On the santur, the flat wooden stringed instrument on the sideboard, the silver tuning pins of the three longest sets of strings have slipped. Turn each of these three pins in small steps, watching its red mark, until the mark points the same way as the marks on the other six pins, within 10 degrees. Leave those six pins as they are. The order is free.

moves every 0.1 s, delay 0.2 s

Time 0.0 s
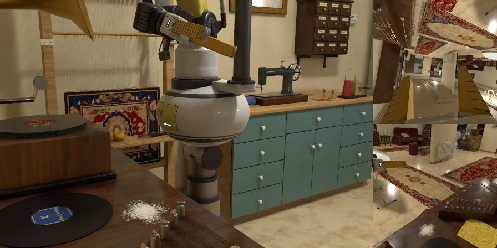C512 R518498471575528440554528579111e490395551

hold
R500502500e500502500
R500509500e500509500
R500517500e500517500
R500522500e499522498
R500526500e498524496
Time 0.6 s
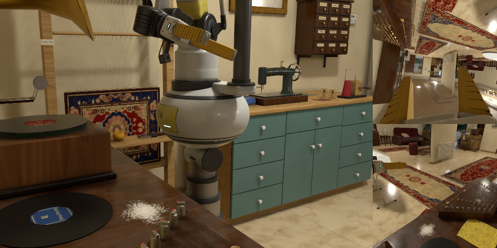C512 R518503471575528440554528579111e490399550

R500526500e498523496
R500525500e500522499
R500523500e501521501
R500521500e501521501
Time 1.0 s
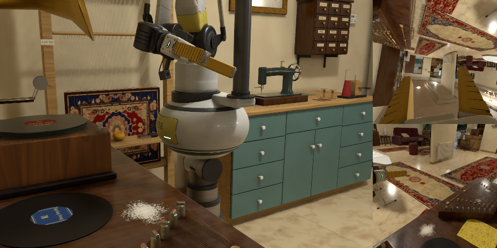C512 R518513471575529440554528580111e489410549

R500517500e503519506
R500509500e504511508
Re502504504
hold
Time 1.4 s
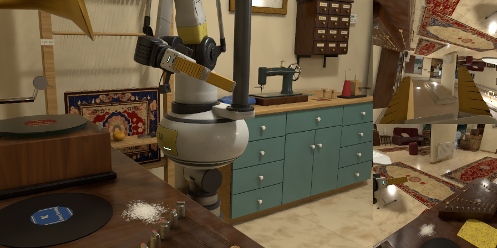C512 R518520471575528440554528580111e490418551

hold
hold
R499501499500500501460
R497502492502500503460
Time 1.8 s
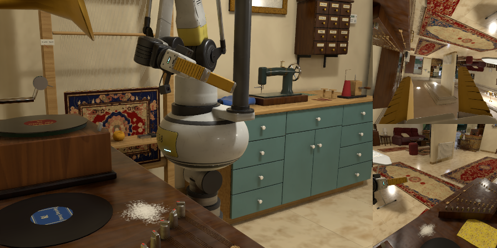C512 R518520471575528440554528579111e490418551

R495504484504500506460
R492507475505499510500
R489510469507499513500
R487511466508499515460
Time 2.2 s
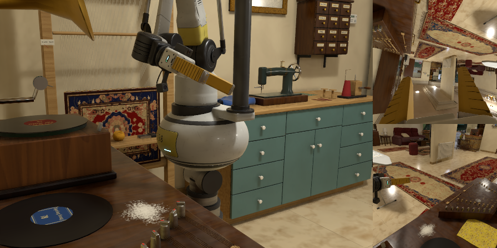C512 R516522465572538442550529582097e493417553

R487511464508499516460
R487512464508499516460
R486513464508499515468
R487513465508499515500
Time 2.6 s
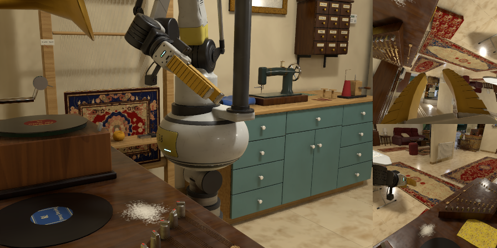C512 R510527449563561451540529587019e495417551

R487513465509499515500
R487514465509498515500
R487515465508498515500
R487516465509498515500
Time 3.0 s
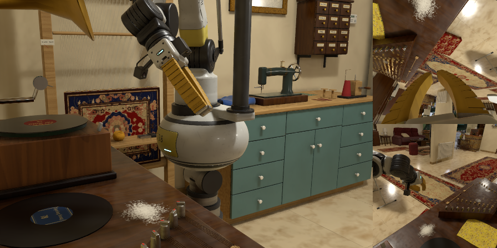C512 R505533433549579462531525592012e495421541

R487516465509498515500
R487517466509497515500
R487517467509497515500
R488519467509497515500
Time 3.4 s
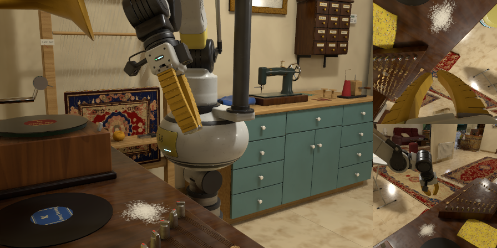C512 R499540418531592476522517596012e495429526

R488520468509497514500
R489520471509497513500
R491518476508498511500
R493515482506498509500
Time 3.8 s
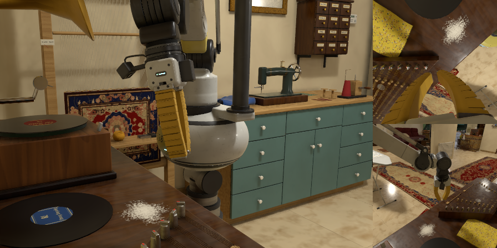C512 R494548404512599491515507599012e497443510

R495513486504498507500
R497509491503499505500
R498505495502500503500
R499503498
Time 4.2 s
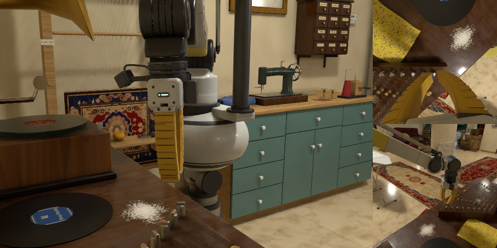C512 R492554397501600500512500599012e498453501

R499502499500500501500
hold
R500500499
hold
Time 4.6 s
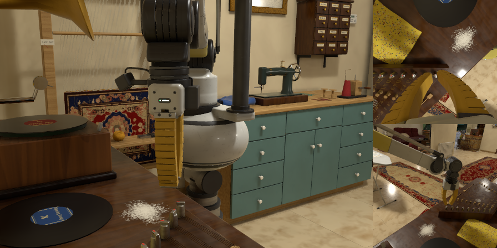C512 R491555397500600500512500599012e498455500

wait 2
R506502500
R512505499
R511511498
R507515499
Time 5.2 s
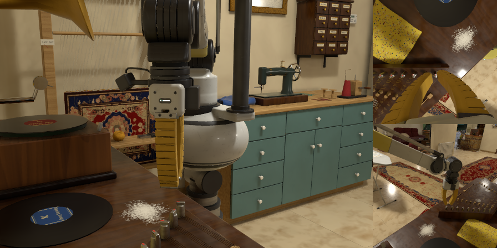C512 R493555397500600500512500599012e499455500

R503516500
R501514500
R500512500
R500511500500501500500
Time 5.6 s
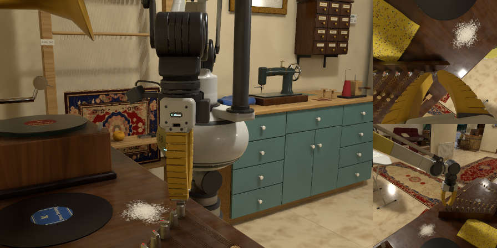C512 R496562396500600500512500599012e500458498

R500508500
R500506500
hold
hold
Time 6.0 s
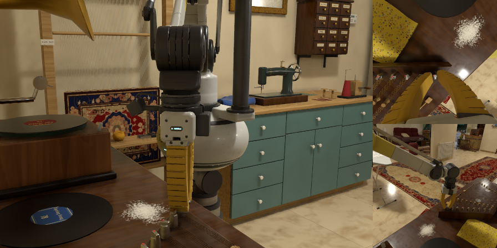C512 R495566396500600500513500599012e500460497

R500500500500500500487
hold
hold
hold
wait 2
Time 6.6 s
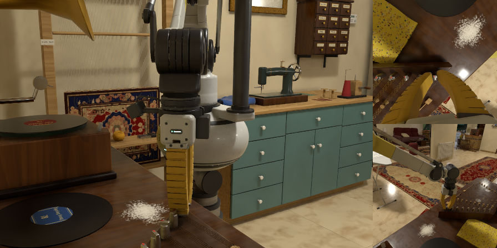C512 R495566396500600500513500599009e500460497

hold
hold
R500501500500507500500
R500501500500515500500
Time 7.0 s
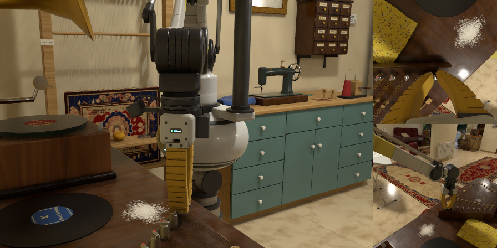C512 R495566396500600500513500599006e500460497

R500501500500520500500
R500501500500520500500
R500501500500512500500
R500501500500504500500
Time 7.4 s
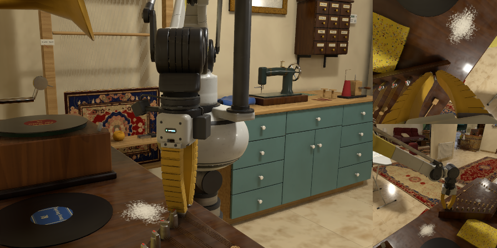C512 R495566396500600500538500592006e500460497

hold
hold
R500501500500511500500
R500501500500521500500
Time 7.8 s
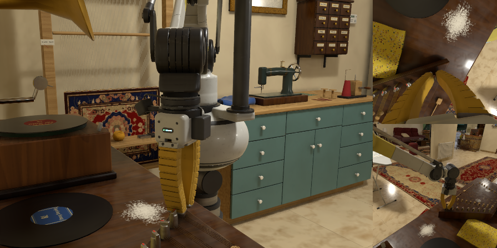C512 R495566396500600500543500590006e500460497

R500501500500521500500
R500501500500516500500
R500501500500509500500
hold
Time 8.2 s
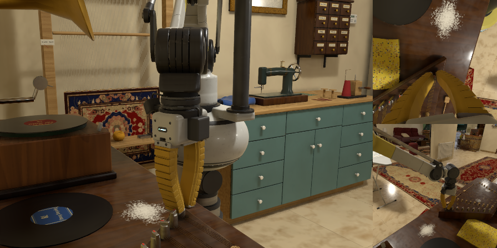C512 R495566396500600500565500576006e500460497

R500501500500501500500
hold
R500501500500502500500
R500501500500510500500
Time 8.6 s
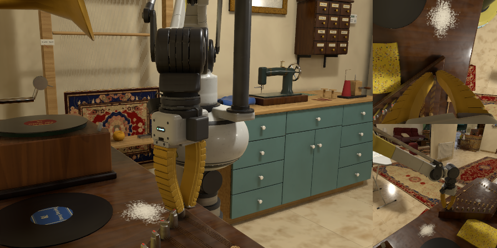C512 R495566396500600500568500574006e500460497

R500501500500519500500
R500501500500520500500
R500501500500517500500
R500501500500510500500
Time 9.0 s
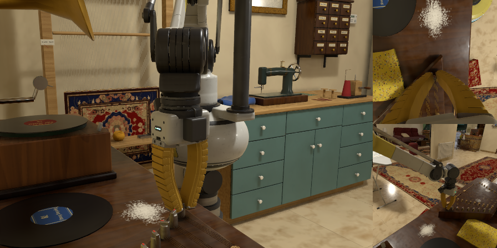C512 R495566396500600500584500554006e500460497

hold
hold
R500501500500500500510
R500501500500500500506
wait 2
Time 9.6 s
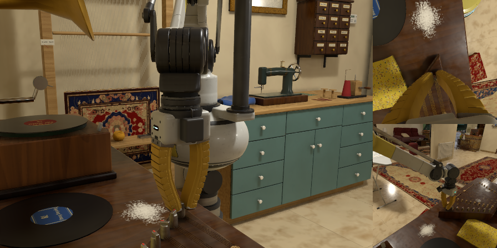C512 R495566396500600500587500550006e500460497

hold
hold
R500498500
R500493500
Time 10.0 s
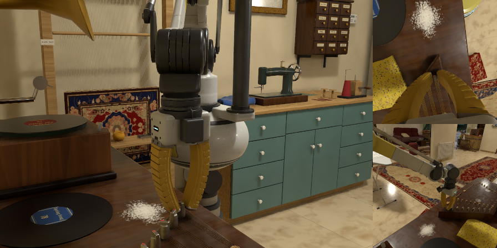C512 R495566396500600500587500550013e500460497

R500489499500499500500
R499487496500494500500
R497488492500489500500
R496492486500485500500
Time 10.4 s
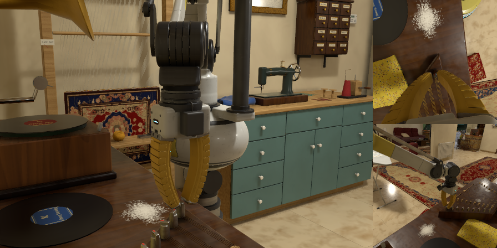C512 R495562395500600500585500553013e500459498

R495496483500482500500
R495500485500482500500
R496500489499480500500
R498500494499475500500
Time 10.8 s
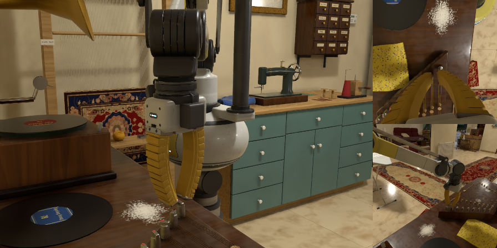C512 R493560389500600501569500573013e499465494

R500500498500470500500
R500500500500465500500
R500500500500461500500
R500500500500459500500
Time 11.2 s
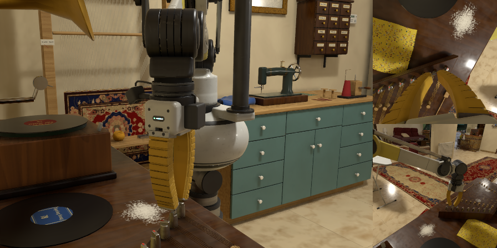C512 R493560388500600500530500595013e499466494

R500500500500459499500
R500500500500459499500
R500500500500460500500
R500500500500460500500
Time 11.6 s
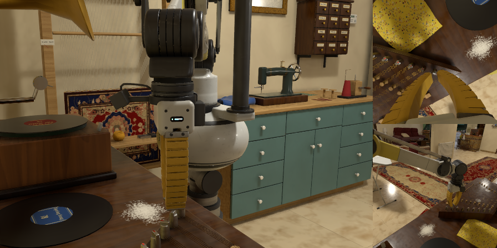C512 R493560388500600500460500591013e499466494

R500500500500459500500
R500500500500459500500
R500500500500461500500
R500500500500472500500
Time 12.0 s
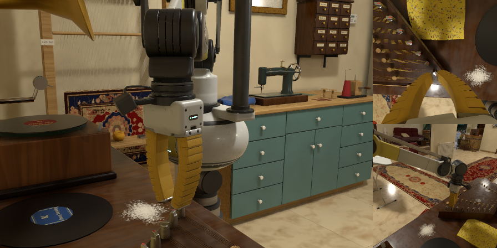C512 R493560388500600500418500557013e499466494

R500500500500484500500
R500500500500493500500
hold
hold
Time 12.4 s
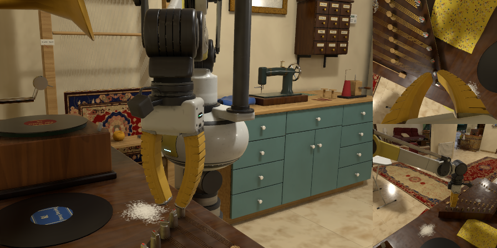C512 R493560387500600500405500531013e499466494

R500505501500502500500
R501510501500503500500
R500512500500503500500
R500511500
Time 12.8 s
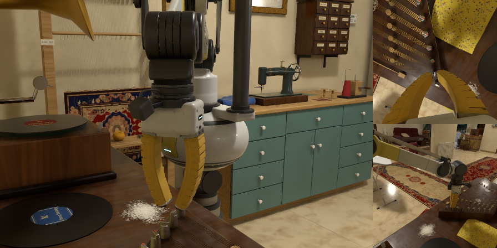C512 R493562388500600500406500533013e499467493

R500509500
R500507500
hold
R500501500
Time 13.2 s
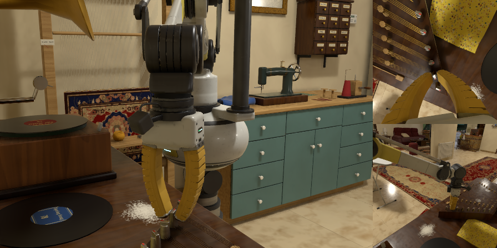C512 R493566388500600500406500534013e499469493

R500500500500500500487
hold
hold
hold
hold
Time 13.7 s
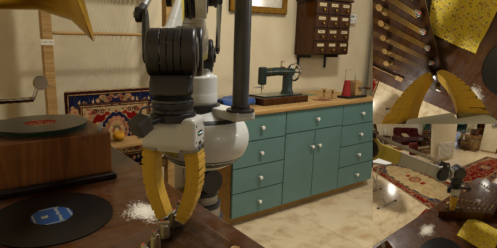C512 R493566388500600500406500534008e499469493

hold
hold
hold
R501501500500492500500
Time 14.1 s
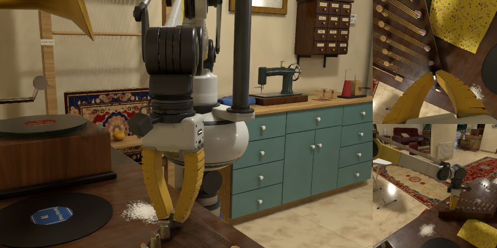C512 R493566388500600500406500534006e499469493

R500501500500484500500
R500501500500481500500
R500501500500481500500
R501501500500488500500
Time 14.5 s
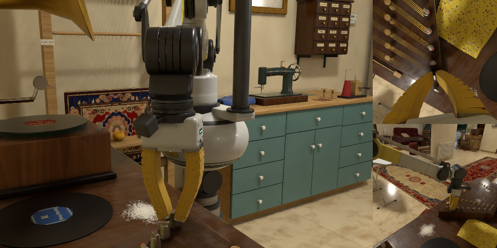C512 R493566388500600500401500516006e499469493

hold
R500501500500499500500
hold
hold
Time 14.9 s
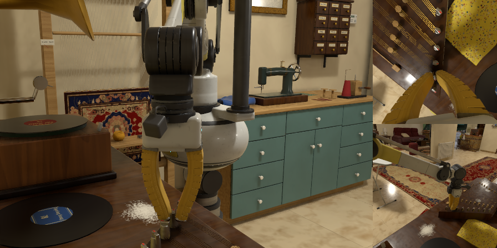C512 R493566388500600500400500505006e499469493

R501501500500490500500
R501501500500480500500
R500501500500480500500
R500501500500484500500
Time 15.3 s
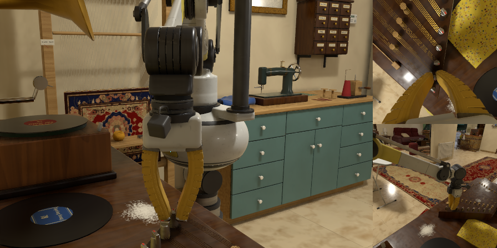C512 R493566388500600500401500486006e499469493

R500501500500491500500
hold
R501501500500499500500
hold
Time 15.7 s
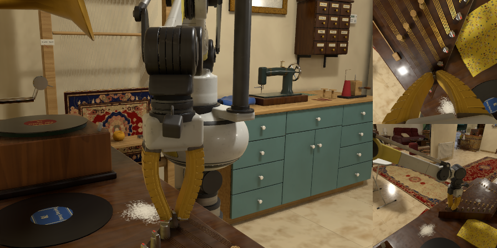C512 R493566388500600500403500475006e499469493

R501501500500498500500
R500501500500490500500
R500501500500482500500
R501501500500481500500
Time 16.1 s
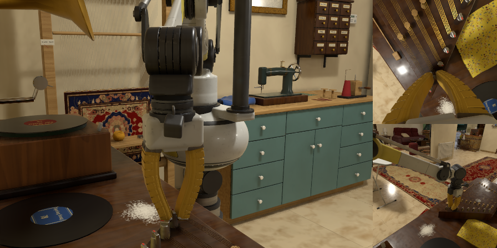C512 R493566388500600500405500468006e499469493

R501501500500483500500
R501501500500490500500
hold
hold
